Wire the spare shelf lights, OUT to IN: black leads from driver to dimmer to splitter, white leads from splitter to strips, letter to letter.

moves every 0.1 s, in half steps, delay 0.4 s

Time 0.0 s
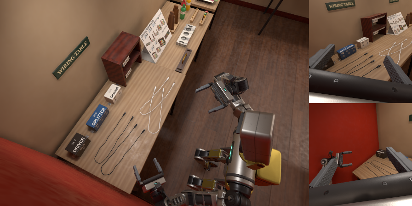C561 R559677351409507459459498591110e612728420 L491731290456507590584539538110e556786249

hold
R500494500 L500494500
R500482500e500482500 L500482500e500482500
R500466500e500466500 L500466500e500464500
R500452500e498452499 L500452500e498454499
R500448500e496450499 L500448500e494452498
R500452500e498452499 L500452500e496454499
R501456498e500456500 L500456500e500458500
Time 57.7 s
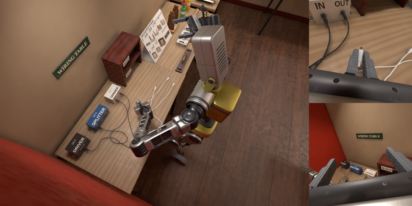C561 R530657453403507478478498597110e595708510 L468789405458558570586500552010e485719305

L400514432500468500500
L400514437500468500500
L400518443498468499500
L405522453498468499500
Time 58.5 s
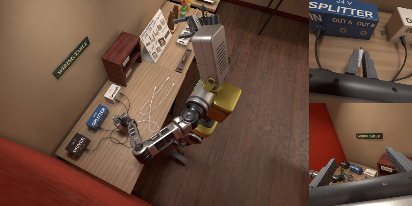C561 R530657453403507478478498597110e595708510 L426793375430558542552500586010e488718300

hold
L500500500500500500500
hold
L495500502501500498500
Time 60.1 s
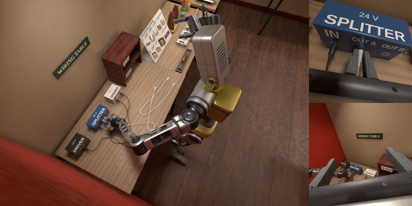C561 R530657452403507478478498597110e595708510 L408797373426559533541500591010e483721309

L504496500502498501500e499492497
L506498496e499494497
Le501498496
L505498498
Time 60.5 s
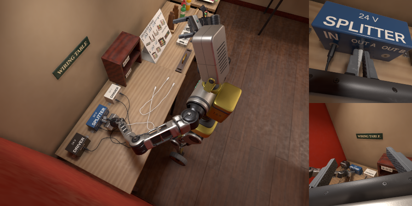C561 R530657452403507478478498597110e595708510 L408797373426559533541500591010e483721310

hold
L500498500
hold
hold
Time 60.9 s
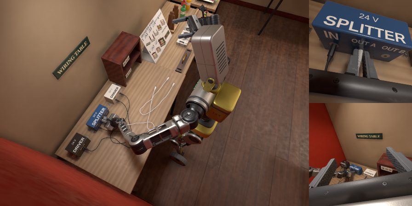C561 R529657453403507478478498598110e595708510 L408797373426558533540500592010e483720310

hold
L501500498500500500510
hold
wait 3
L502500501
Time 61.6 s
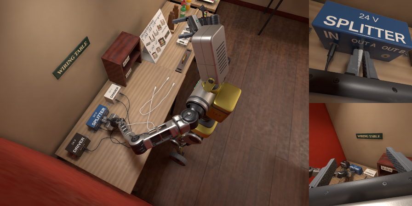C561 R530657453403507478478498597110e595708510 L408797373426558533540499591010e483720310

L502498501
L518488499500502500500
L539476498500506500523
L564468513500516500500
L580466532500528500500
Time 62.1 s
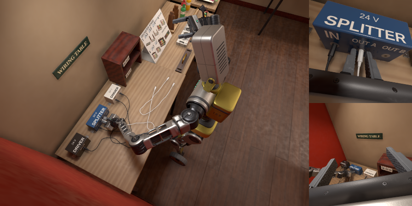C561 R530657453403507478478498597110e595708510 L408797373426558533540499592020e483720310

L588468550500534500500
L590474560500536500500
L589482568500538500500
L588486572500538500500
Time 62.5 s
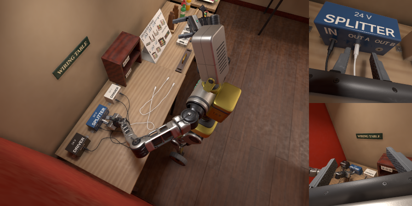C561 R530657453403507478478498597110e595708510 L416793374428558537545499589043e485717304

L587488573500536500500
L586492575500536500500
L585494577500538500500
L585496577500538500500e478494539
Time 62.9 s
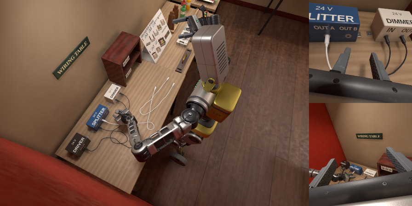C561 R530657453403507478478498597110e595708510 L434787386440558554567500575043e487714300

L585498577500536500500e476498549
L583500578502536501500e476500555
L583502578500536500500e476500559
L581502578500536500500e478500566
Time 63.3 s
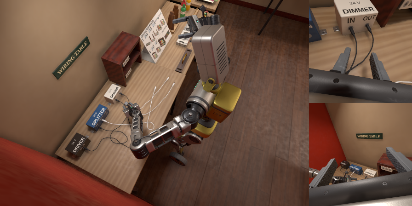C561 R530657453403507478478498597110e595708510 L453785403456558568584500554043e485714305

L581506578501538498500
L581510578501538498500
L579512577500536500500
L579514577500536500500
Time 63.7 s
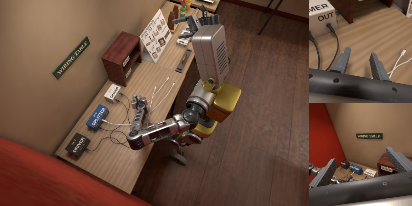C561 R530657453403507478478498597110e595708510 L470785420476558578595500530043e479714316

L576520573500536500500
L572526568500534500500
L555532552500528500500
L536532534502522501500
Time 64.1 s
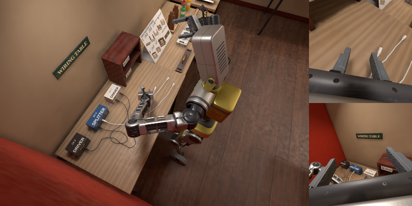C561 R530657453403507478478498598110e595708510 L487787437498558581600500503043e476715333

L517524516
L505510504500504500500
L500500500
hold
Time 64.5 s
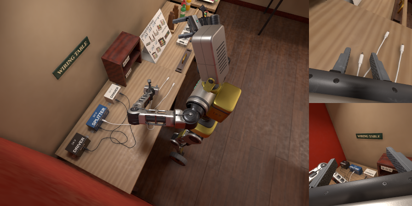C561 R530657453403507478478498598110e595708510 L502792451518558580598500478043e476718350

L500502500500500500481
L500518500501500498500
L501536498
L501542498
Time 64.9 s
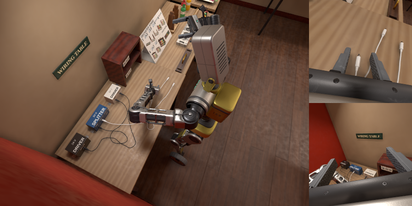C561 R530657453403507478478498597110e595708510 L504795453522558579596500473043e477721353

L501534498
L500524500
L500514500
L500506500
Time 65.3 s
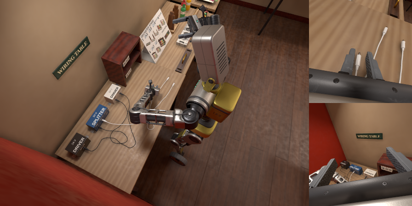C561 R530657453403507478478498597110e595708510 L504799453523557579596499473024e478725353

hold
hold
L500502500500500500475
hold
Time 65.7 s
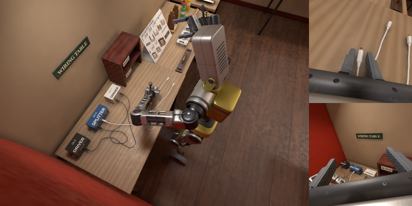C561 R530657453403507478478498597110e595708510 L504804453523557579596499473024e479730352

hold
hold
hold
hold
L497484501500492500500
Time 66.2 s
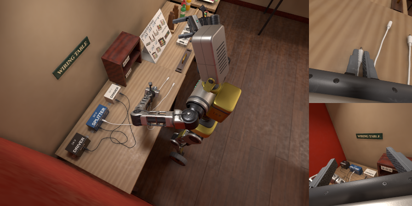C561 R530657453403507478478498597110e595708510 L504804453522557579596500473010e479731352

L493466501500484500500
L483454506500474500500
L475454507500466500500
L467458508500462500500
L462462509500460500500e496486499
L457466511500460500500e499496502
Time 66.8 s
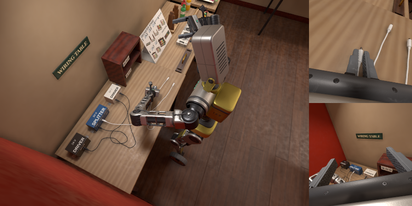C561 R530657453403507478478498597110e595708510 L503801453518557580598500479010e479728352

L455468510500462500500e501496509
L452472511500462500500
L451474510500460500500
L451480510499460502500
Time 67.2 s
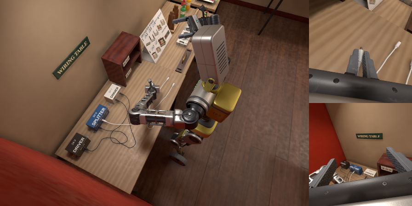C561 R530657453403507478478498597110e595708510 L497792454496557582600500505010e477723351

L448482512499460502500
L448484512500460500500
L449484510500462500500
L449488510500462500500
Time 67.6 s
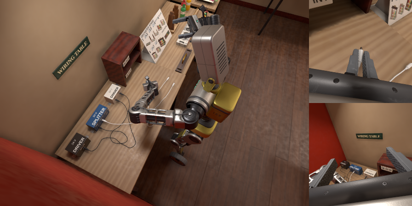C561 R530657453403507478478498597110e595708510 L486786456473557577594500533010e477722354

L446488511500460500500
L447492509500460500500
L449492510499460502500
L451494510499462502500
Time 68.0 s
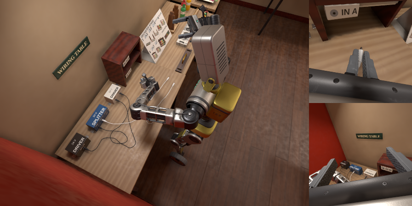C561 R530657453403507478478498597110e595708510 L475782458452558566581500559010e479723360

L452496511500464500500
L455498510500470500500
L461500510500480500500
L478500506500490500500
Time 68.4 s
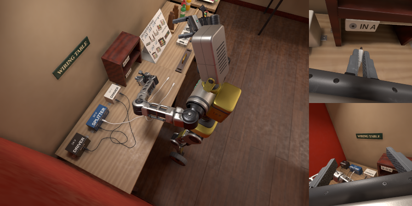C561 R530657453403507478478498598110e595708510 L464780460434557549560501580010e482724368

hold
hold
L500500500
hold
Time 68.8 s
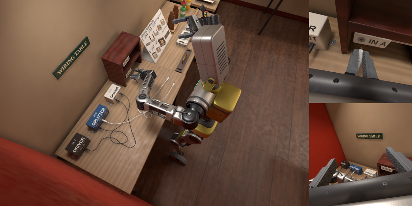C561 R530657453403507478478498598110e595708510 L455780462425558533541501591010e486725376

L493498501502500501500
L488496504
L484498507
L484498507
L484498507501500503500
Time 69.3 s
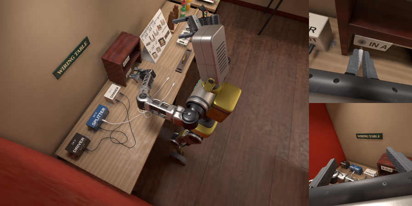C561 R530657453403507478478498597110e595708510 L454780463425557533540501592010e487726377

L481496503
L480494503501500503500
L473492504502500505500
L464488505
